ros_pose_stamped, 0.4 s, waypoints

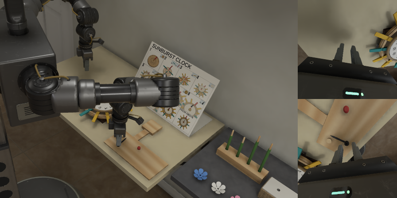R 370 -177 45, 0 0 -100, -36 -93 0, 28. L 391 321 98, 0 0 -100, -11 -99 0, 22. Base. Camera -76 -1122 1138, 40 66 -63, 89 -44 10
right_pose: {position: {x: 0.3698, y: -0.1766, z: 0.0450}, orientation: {x: 0.983, y: -0.182, z: 0.001, w: 0.001}}
right_gripper: {position: 0.0280}
left_pose: {position: {x: 0.3911, y: 0.3206, z: 0.0979}, orientation: {x: 0.998, y: -0.055, z: -0.001, w: 0.000}}
left_gripper: {position: 0.0224}
base: {forward: 0.0000, left: 0.0000, turn_left: 0.000}

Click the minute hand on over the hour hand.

right_pose: {position: {x: 0.3706, y: -0.1750, z: 0.0227}, orientation: {x: 0.983, y: -0.182, z: 0.001, w: 0.001}}
left_pose: {position: {x: 0.3914, y: 0.3208, z: 0.0977}, orientation: {x: 0.998, y: -0.055, z: -0.002, w: 0.001}}
